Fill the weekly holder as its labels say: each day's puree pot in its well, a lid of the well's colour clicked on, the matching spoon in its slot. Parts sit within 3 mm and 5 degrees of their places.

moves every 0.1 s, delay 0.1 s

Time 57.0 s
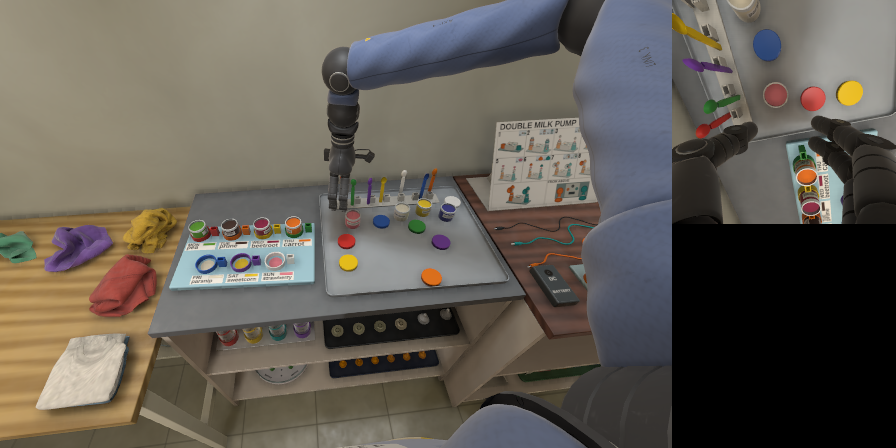C546 R507645418499600499482499402069t500454677i515545678m485545679e600522377 E485546

R551501510500508499500
R550503510501507499500e534506485
R550504510501508499500e532506485
R549507510500508499500e530509486
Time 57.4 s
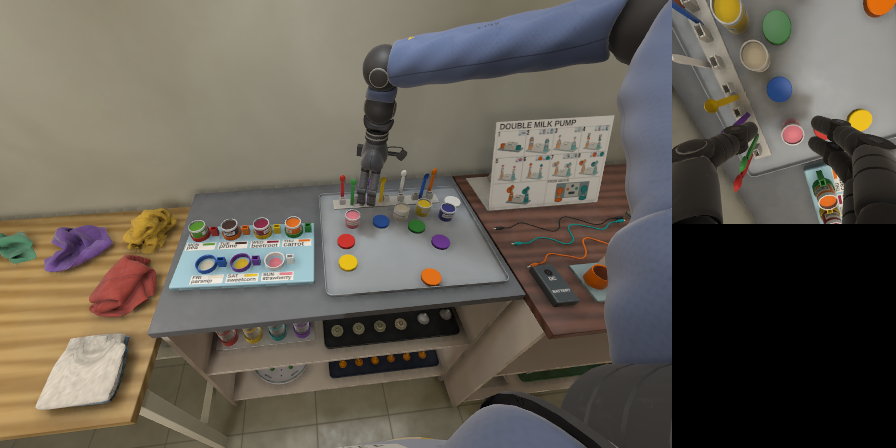C546 R528645423500600499471499404069t500454677i515545678m485545679e616524370 E485546

R546510509500507499500e527511487
R538514507501506499500e520511490
R531516506501506500500
R521517504500505500500
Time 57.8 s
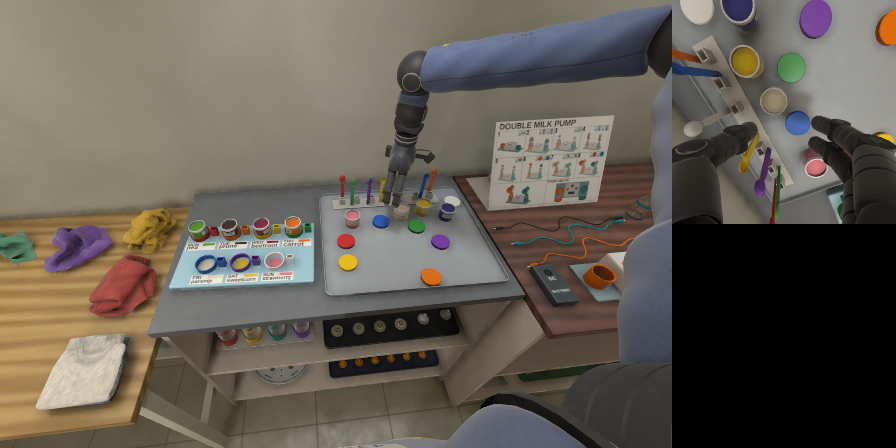C546 R548651427500600500461500408069t500454677i515545678m485545679e628527365 E485546

R512517501500503499500
R505514500
R502509499
hold
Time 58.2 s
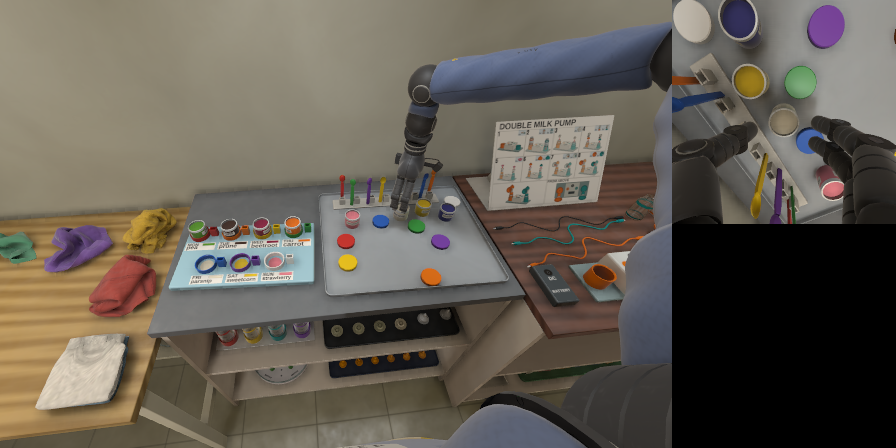C546 R555658429500600499456500410069t500454677i515545678m485545679e631532364 E485546

hold
R499498499
hold
hold
hold
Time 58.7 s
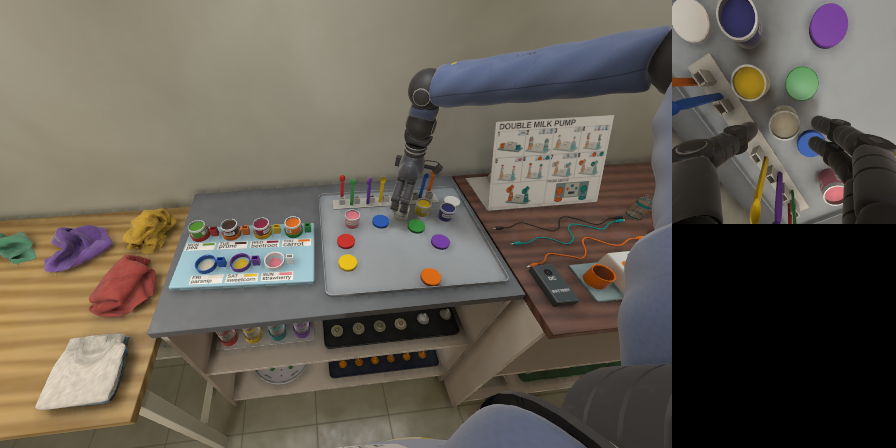C546 R555659429500600500456500410069t500454677i515545678m485545679e631532364 E485546

hold
R498498498
hold
R499498499
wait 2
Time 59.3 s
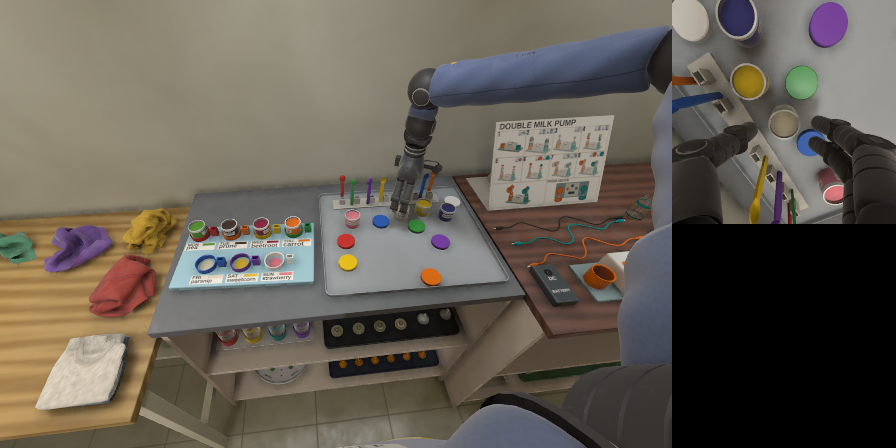C546 R555659429500600500456500410069t500454677i515545678m485545679e631532364 E485546

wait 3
R500506499t500505500i500495500m500495500
R500513499
R500517499t500505500i500495500m500494500
R499516499t500505500i500495500m500494500e496508504
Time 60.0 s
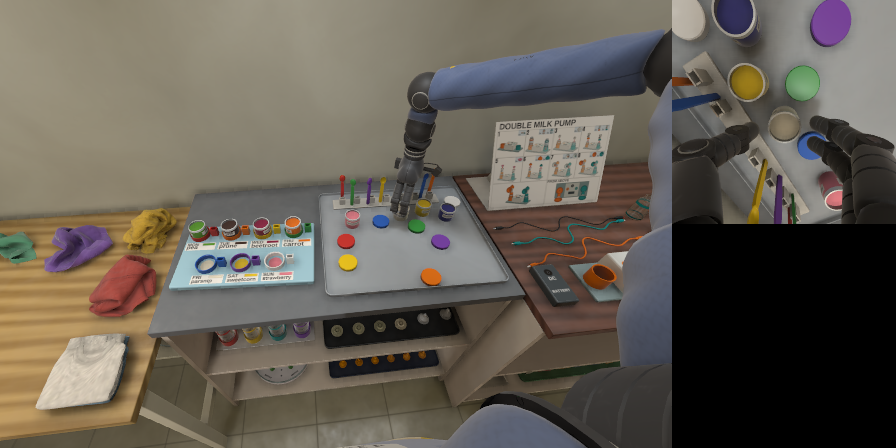C546 R555662429500600499457500410062t500457677i515542678m485542679e631534364 E485546

R499511499t500505500i500495500m500494500
R499504499t500506500i500495500m500494500
Rt500506500i500494500m500494500
Rt500506500i500494500m500494500
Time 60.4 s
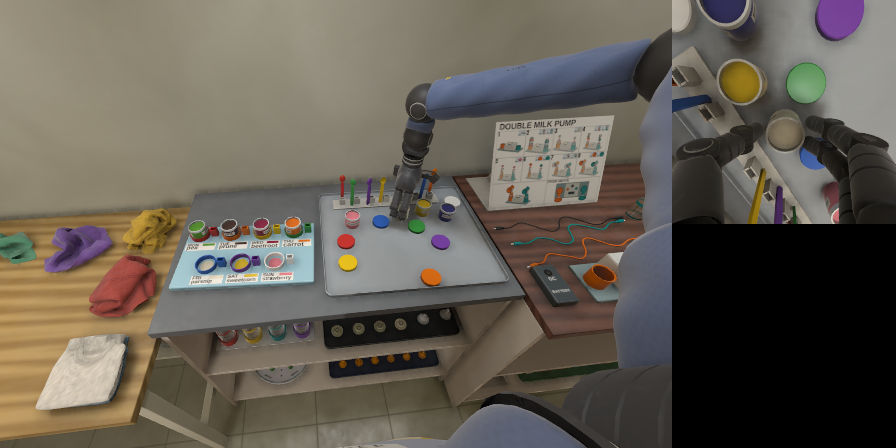C546 R555668429501600499456500410051t500463677i515537678m485535679e629536365 E485546

Rt500506500i500494500m500494500
Rt500500499i500494499m500499499
Rt500503499i500498499m500496499
R500499499t500508498i500495499m500493498
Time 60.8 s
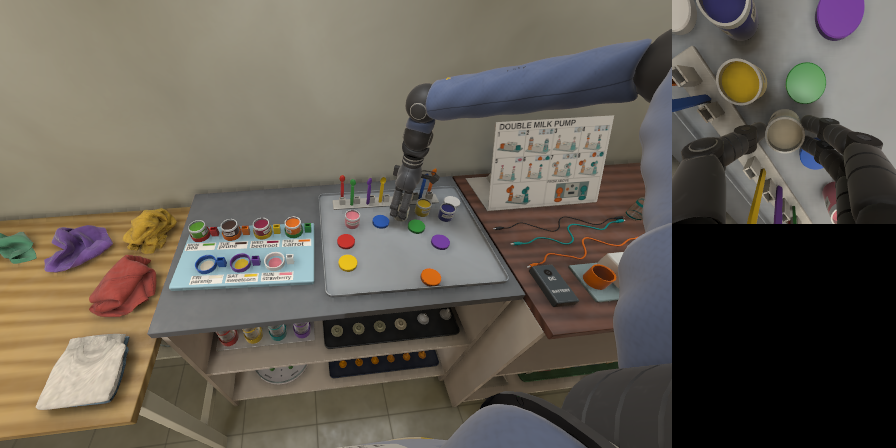C546 R555668429500600500456500410043t500466677i515531679m485532679e630536365 E485546

Rt500514496i500493498m500490497
R499497499t500514496i500491498m500489497
R498489498
R496479497501499500500
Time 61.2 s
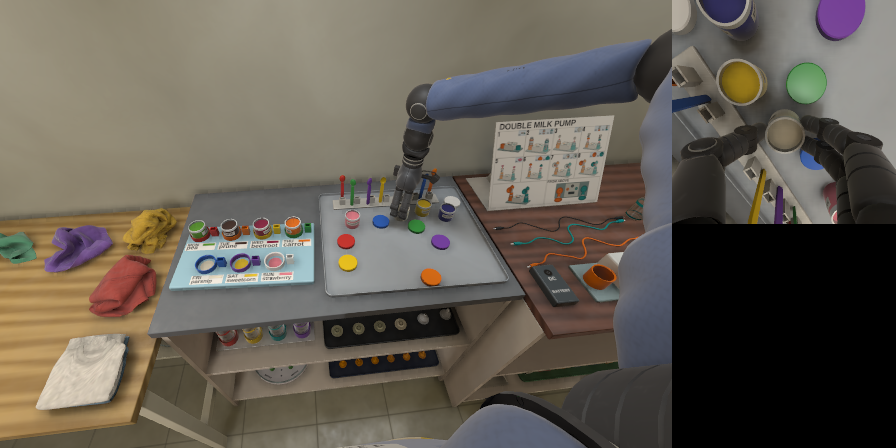C546 R555668429500600500456500410041t500467676i515531678m485531678e630536365 E485546

R488471495501498500500
R479467491500497500500
R466470487499496500500e485486507
R456476484499495500500e478486511
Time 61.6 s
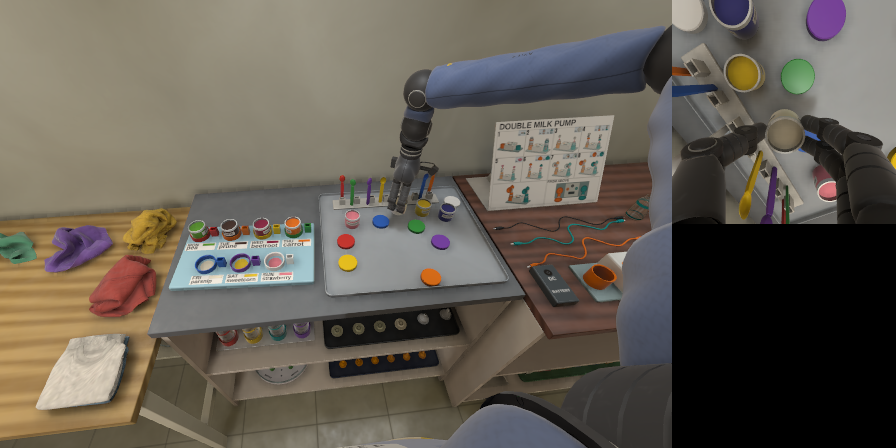C546 R550658427500600501459500409041t500467676i515531678m485531678e629532364 E485546

R451483482500495500500e473490514
R448487481500495500500e471493515
R449491480500495500500e468498516
R448494480500495500500e466498516
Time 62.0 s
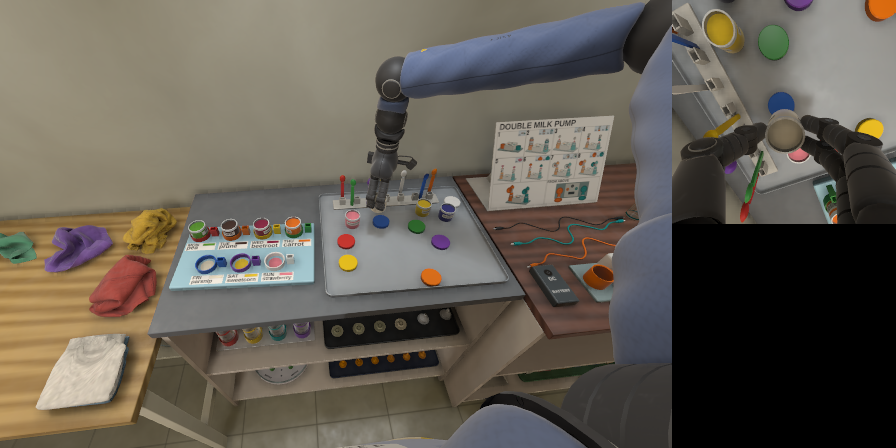C546 R531650420500600501466501406041t500467676i515531678m485531678e619526370 E485546

R449495480499495500500e464499516
R448496480499495501500e463500515
R448498480500495501500e463501514
R448498480500495500500e461502514
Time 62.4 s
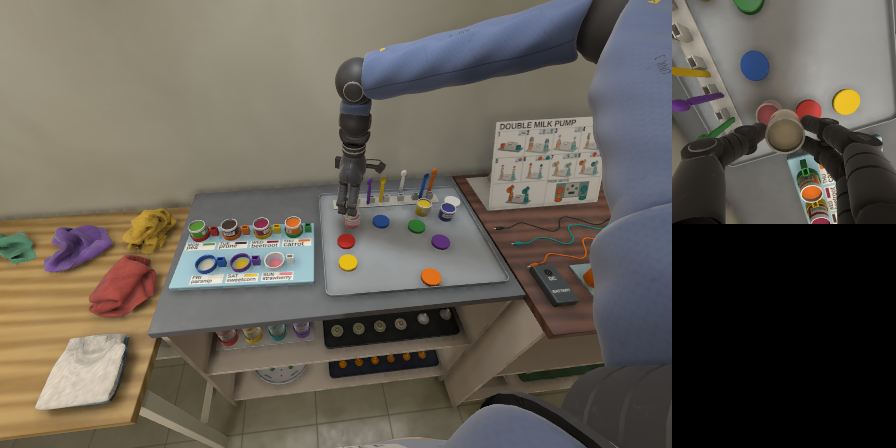C546 R509648412500600500473500404041t500467676i515531678m485531678e603524376 E485546

R448498480500495500500e459502513
R448499481500495501500e459502511
R448498481500495501500e457503510
R449498480500495500500e457503509
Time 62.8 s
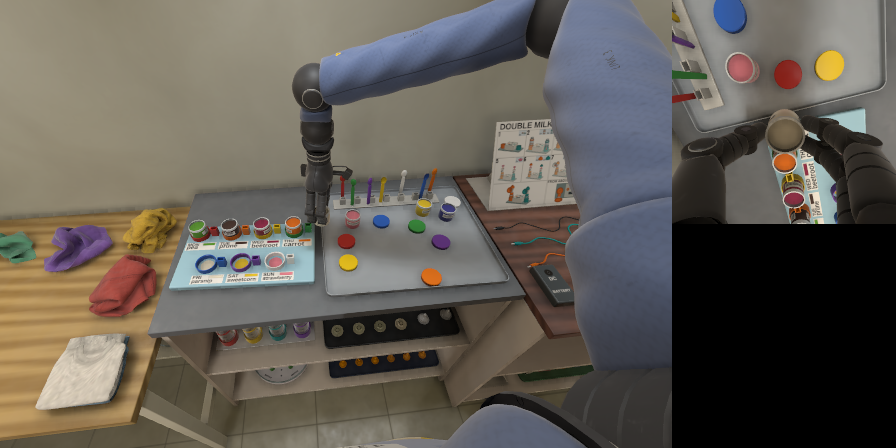C546 R484649403500600500481500402041t500467676i515531678m485531678e580524383 E485546

R448498479500495501500e455502507
R448498480500495501500e455502505
R449498481500495500500e454504504
R449499480500495500500e452503502
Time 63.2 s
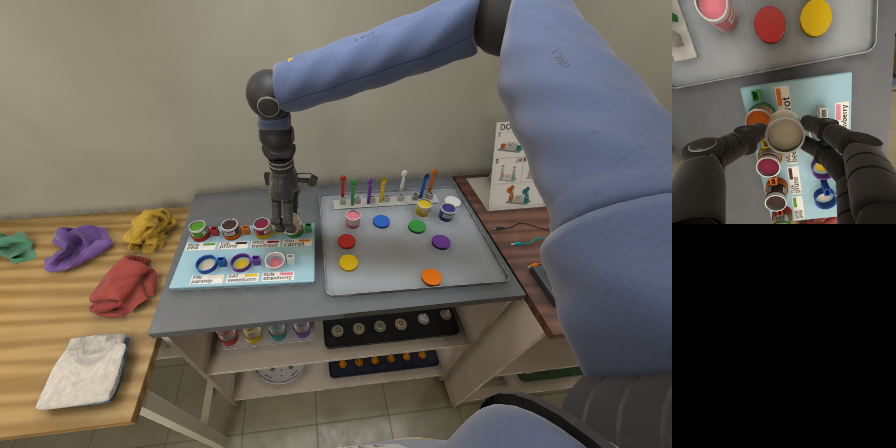C546 R465649395500600500488500401041t500467676i515531678m485531678e565524385 E485546

R447499479500495501500
R448498480500495501500
R449499480500495501500
R449501481501495500500
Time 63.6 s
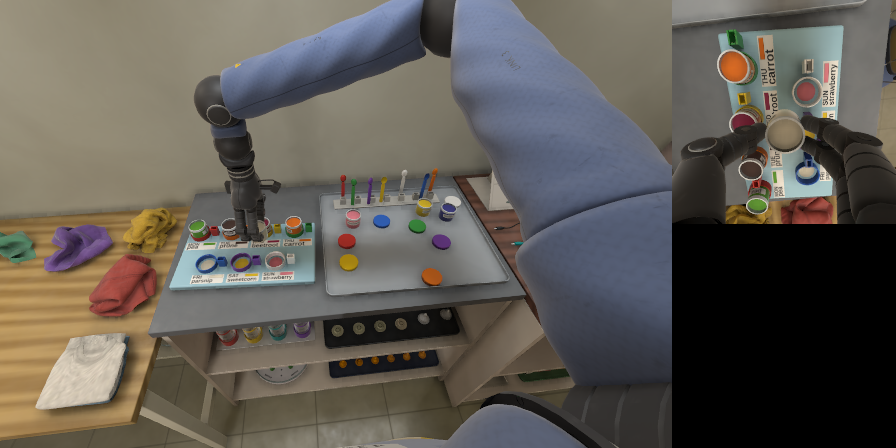C546 R442649387500600500495500400041t500467676i515531678m485531678e543525385 E485546

R450502481501495500500e450505493
R452503481500495501500e452504491
R457505483500496501500
R465506486500497501500
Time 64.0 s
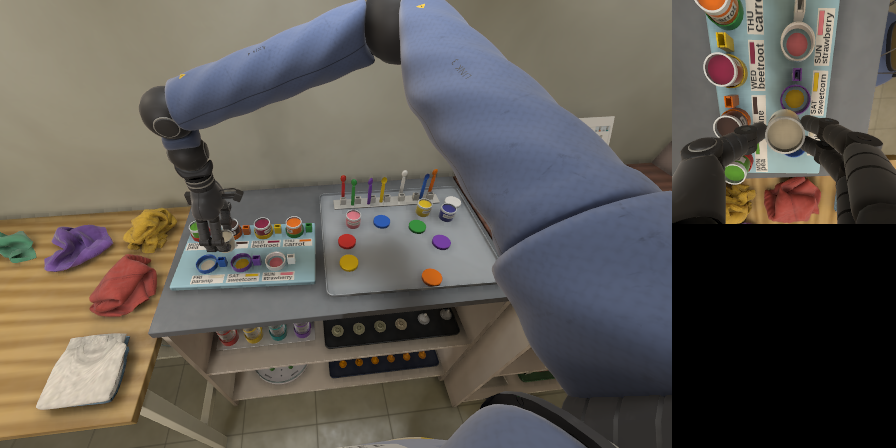C546 R421650379500600500503500400041t500467676i515531678m485531678e522526382 E485546

R473507489501498501500
R480508492501498500500
R488508494500499500500
R494506497
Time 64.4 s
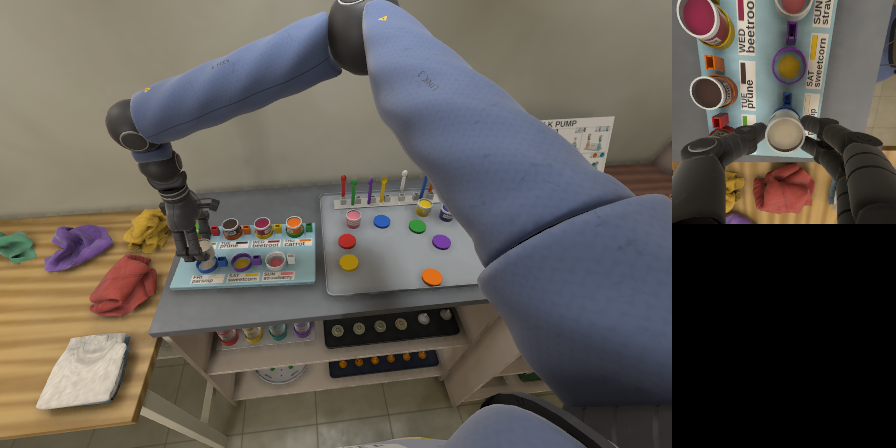C546 R409654375500600500507500400041t500467676i515531678m485531678e510530379 E485546

R498503498
hold
hold
hold
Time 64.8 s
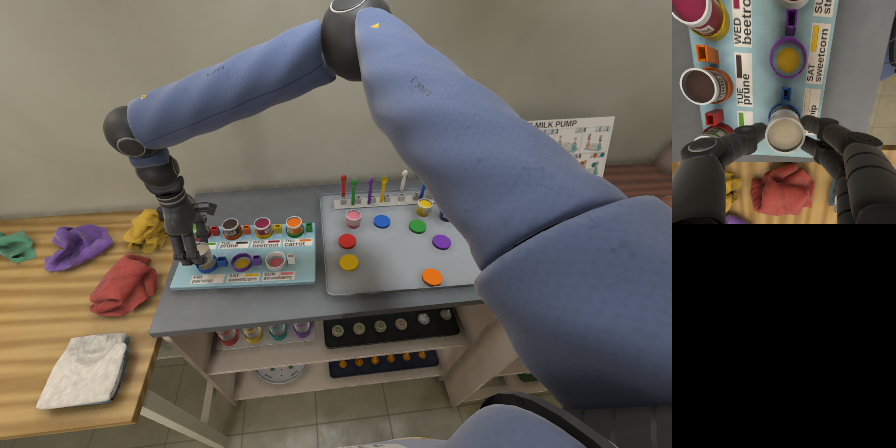C546 R407656374500600500507500400041t500467676i515531678m485531678e509532378 E485546

hold
hold
R500499499
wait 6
R499502499500500499500
R498506499
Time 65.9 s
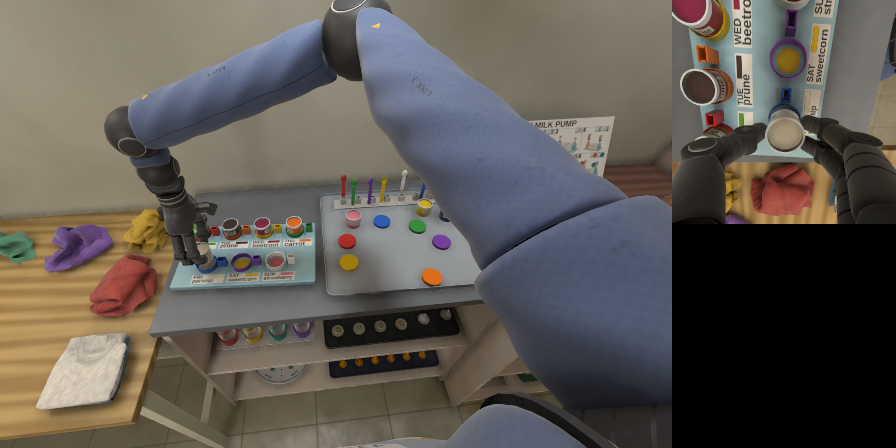C546 R408656374500600500507500400041t500467676i515531678m485531678e509532378 E485546

R498507499500500499500
R499506499
R500506499
R500507499
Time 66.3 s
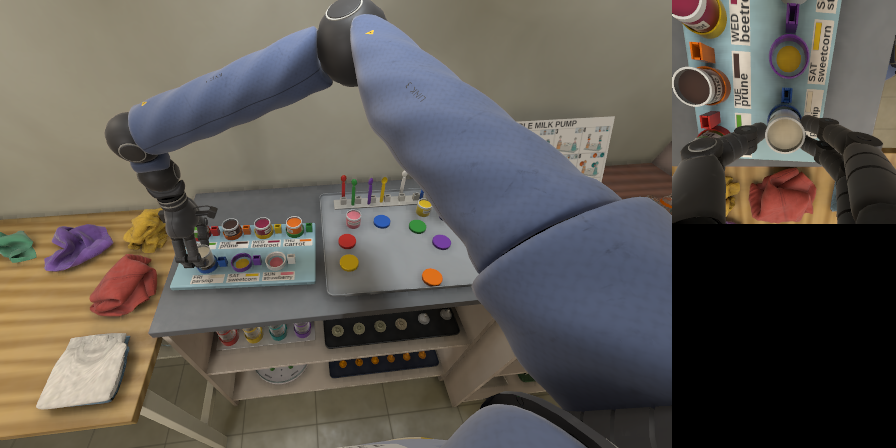C546 R407660374501600500507500400041t500467676i515531678m485531678e507534378 E485546

R500508499
R499509498
R499506498
R499503499
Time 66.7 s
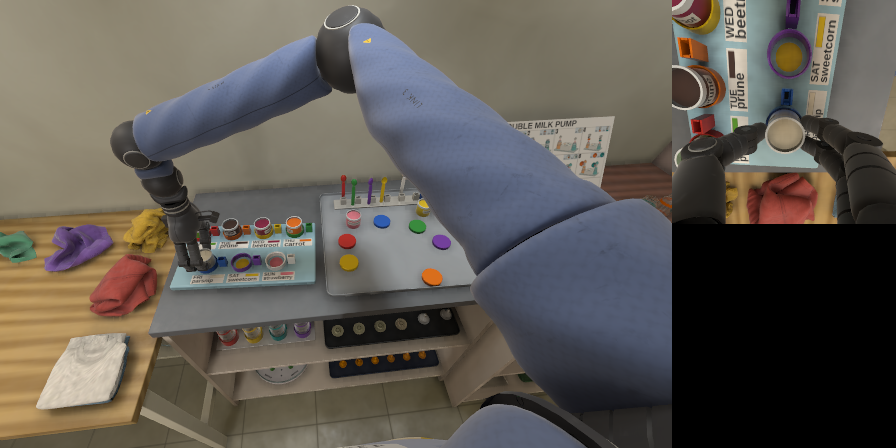C546 R407664374501600500507499400041t500467676i515531678m485531678e507537378 E485546

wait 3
Rt500509498i500493498m500492498
Rt500503499i500498499m500497499
R500498499t500499500i500501500m500501500
Rt500498500i500502500m500502500
R500497499t500497500i500503500m500503500
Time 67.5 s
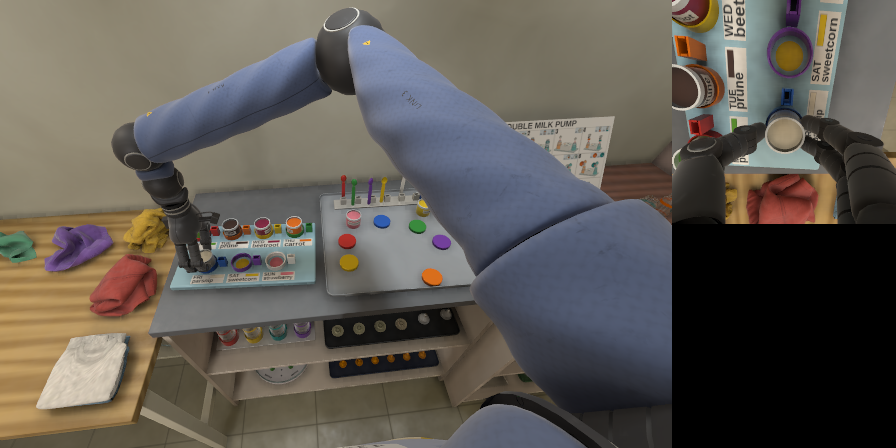C546 R407664375501600500507500400044t500466677i515532678m485533678e507537378 E485546

R499494498t500496500i500504500m500504500
R499487498t500489500i500512500m500511500
R502480499t500490500i500512500m500511500e502487499
R512474504500502500500i500509500
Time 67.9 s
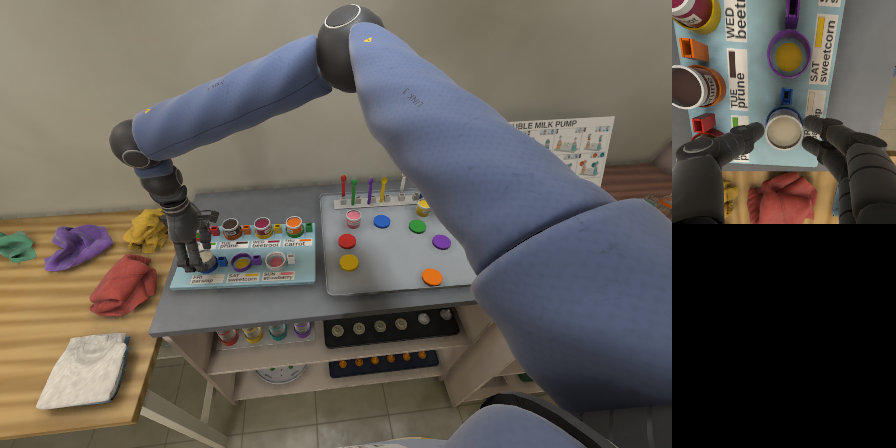C546 R407662374501600500507500400054t500461677i515537678m485538678e507536378 E485546

R524473508499505500500t500497500
R537478512499507500500
R546484515500507500500
R550490517500507499500e546492509
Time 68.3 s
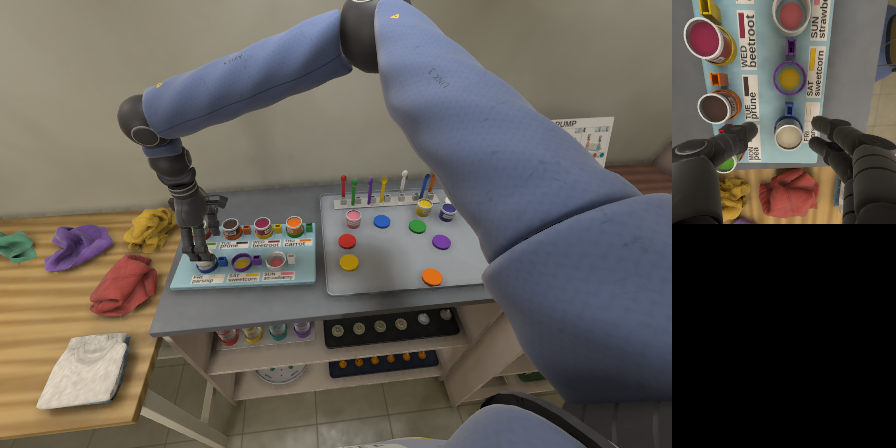C546 R417652378501600499500499400069t500454677i515545678m485545678e519529381 E485546

R551493517500508499500e548495508
R550495516500508499500e549499507
R550497516500507500500e549501505
R550498517500507500500e549500503
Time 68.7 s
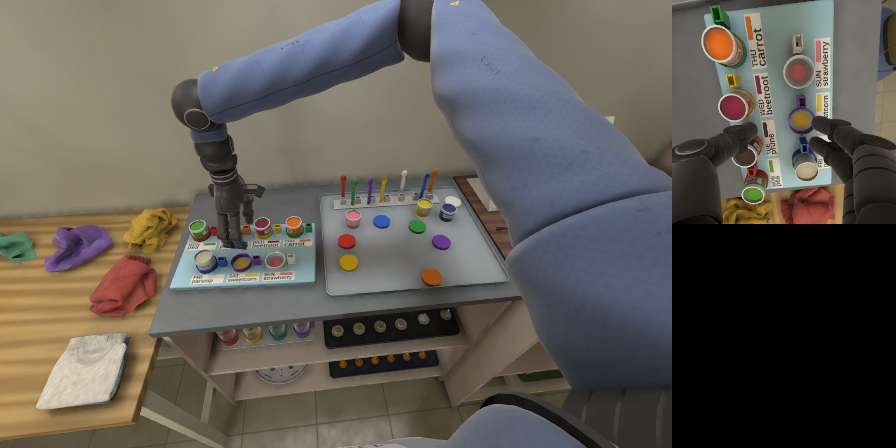C546 R442649387500600500488500401069t500453677i515545678m485545678e546526385 E485546

R551498517500508499500e548500501
R550498516500508499500e545500499
R550499517500508499500e547503498
R550499517500507500500e547503496
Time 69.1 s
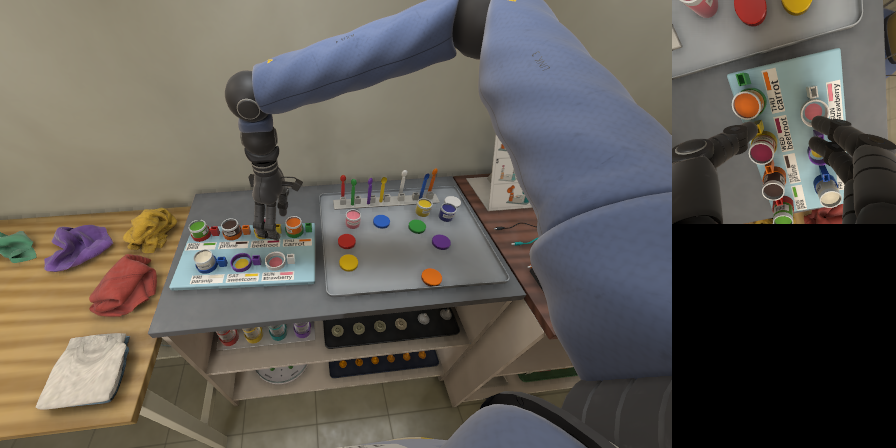C546 R461648394500600500478500403069t500453677i515545678m485546678e562525385 E485546

R551499517500507500500e546502494
R551498517500508499500e546501492
R551498516500508499500e544502491
R551499516500507499500e543504490
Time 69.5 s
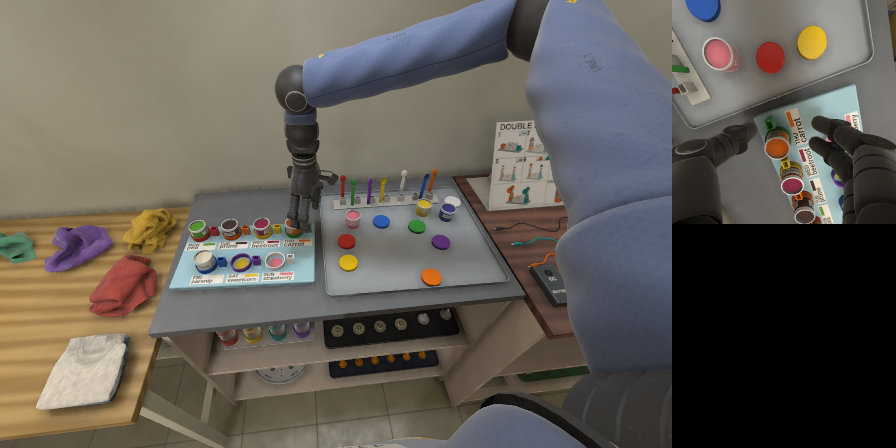C546 R483648402500600500467500406069t500453677i515545678m485546678e583525383 E485546

R550499517500507500500e542503488
R550499517500508500500e541504487
R551498517500508499500e540504486
R551498516501508499500e538503485
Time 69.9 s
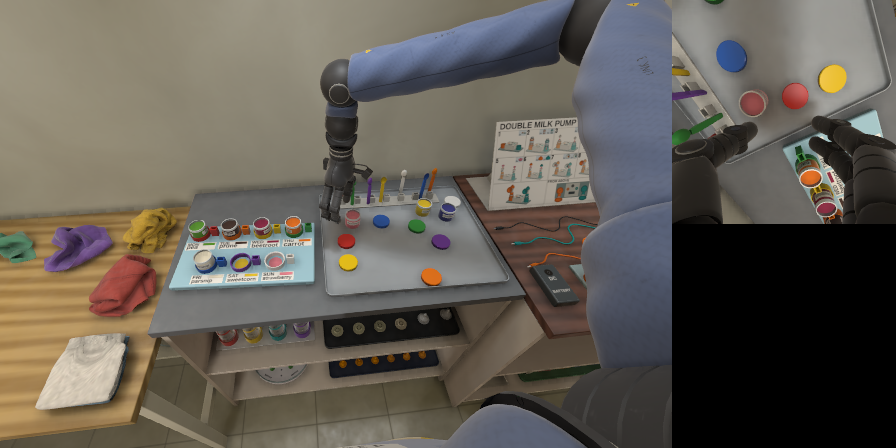C546 R506648409500600499456499410069t500453677i515545678m485546678e602526377 E485546

R551499516501508499500e537504484
R550498517500507500500e535506484
R550499517500507500500e532506484
R551499517501508499500e530505484
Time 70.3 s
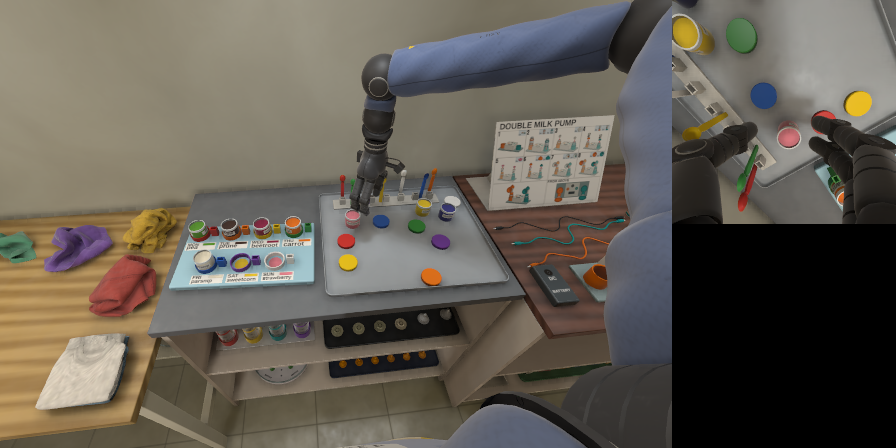C546 R528648417500600499446499416069t500453677i515545678m485546678e619527370 E485546

R551499516501508499500e528505484
R551499516500507499500e527505484
R551499516500507499500e524506485
R551500516501508499500e523507485
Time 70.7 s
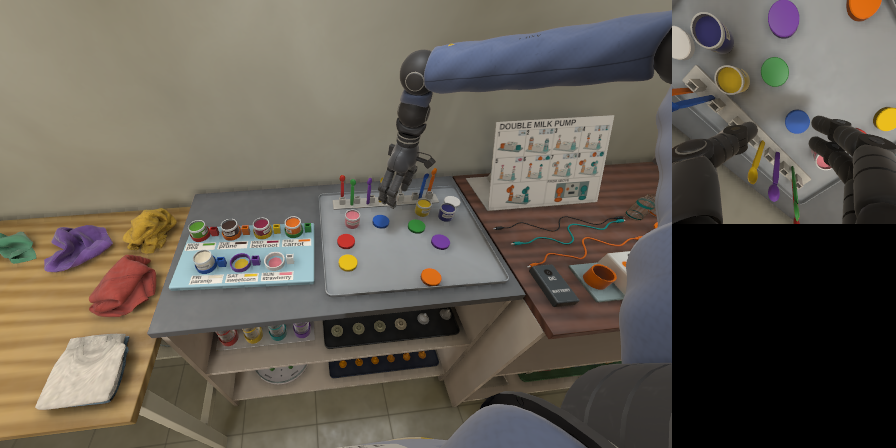C546 R550649425500600499437499423069t500453677i515545678m485546678e631529363 E485546

R548502516501508500500e519507487
R541506514501506500500
R531511509501503499500
R516516504
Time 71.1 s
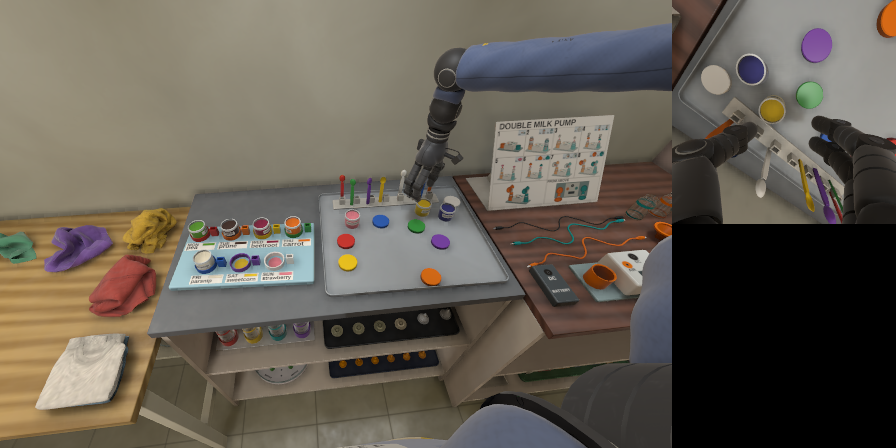C546 R570650433499600500429499430069t500453677i515545678m485546678e641531356 E485546

R505519501
R499516499
R498510498
R499503498
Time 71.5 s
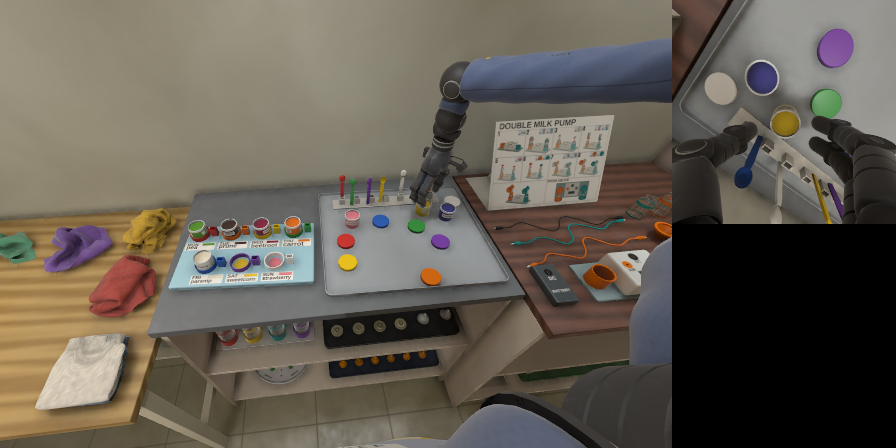C546 R575658434500600500428500430069t500453677i515545678m485546678e641535357 E485546

hold
hold
hold
hold
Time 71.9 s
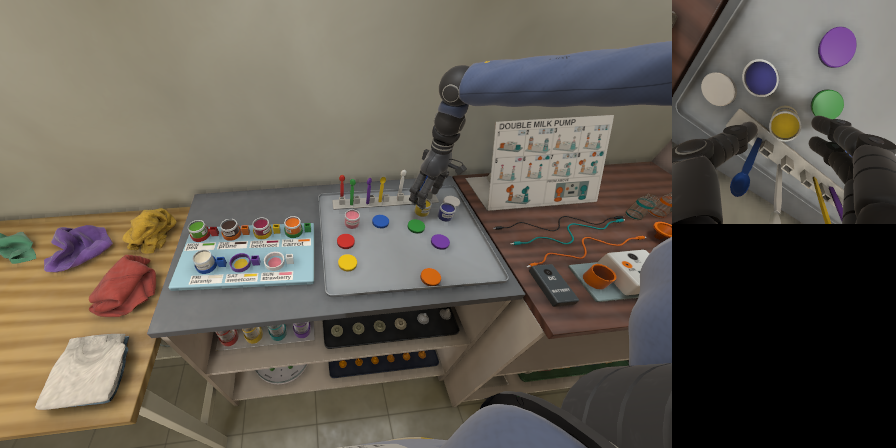C546 R575660434500600500428500430069t500453677i515545678m485546678e641536357 E485546

hold
R499498499
R498498499
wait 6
R500505499t500505500i500495500m500495500
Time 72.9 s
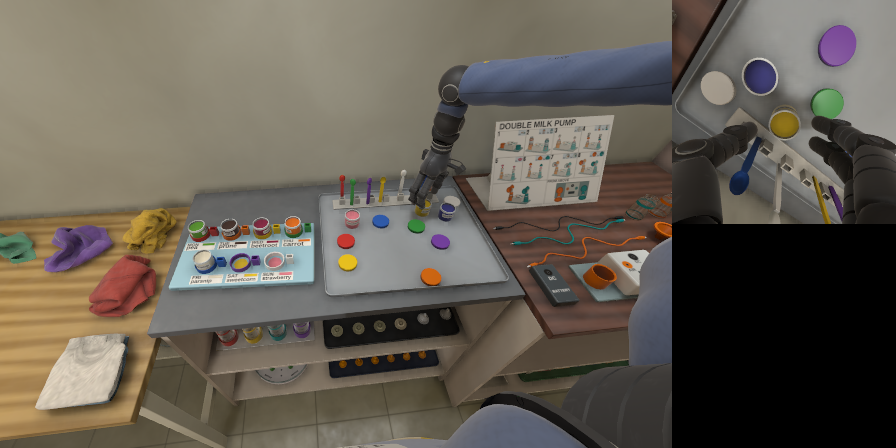C546 R575660434500600500428500430069t500453677i515545678m485546678e641536357 E485546

R500512499
R499516499t500505500i500495500m500495500e495507505
R499516499t500505500i500495500m500495500
R500510499t500505500i500495500m500495500
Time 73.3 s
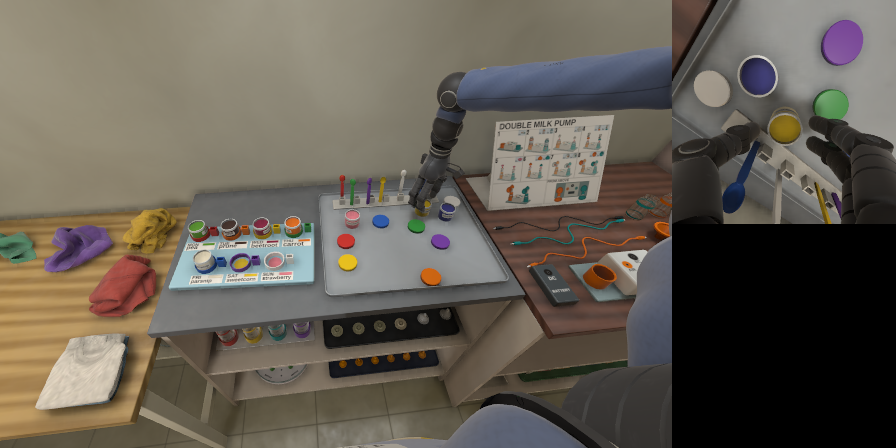C546 R575665435500600500428500430061t500458677i515541678m485541678e640537358 E485546

R500505499500500500500t500505500i500495500m500494500
Rt500505500i500495500m500494500
R499499498t500505500i500495500m500494500
Rt500505500i500495500m500494500
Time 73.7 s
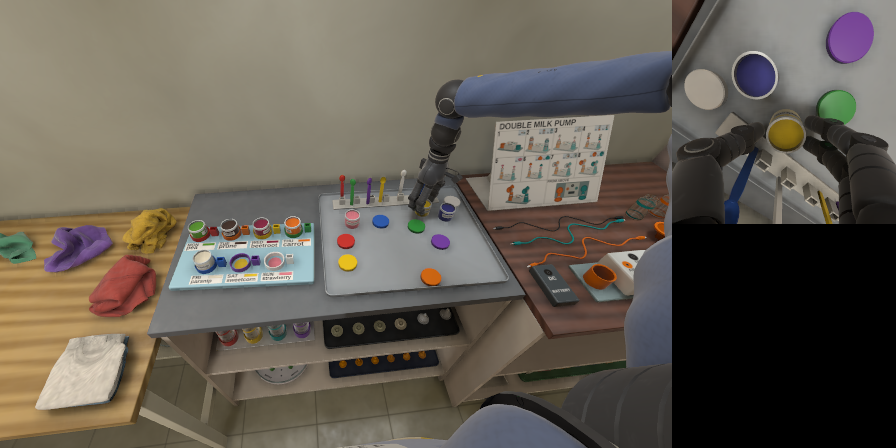C546 R575668435500600500428500430049t500464677i515536678m485535679e640539358 E485546

Rt500505500i500495500m500499500
Rt500501500i500495500
Rt500503499i500498499m500496499
Rt500508498i500495499m500492498
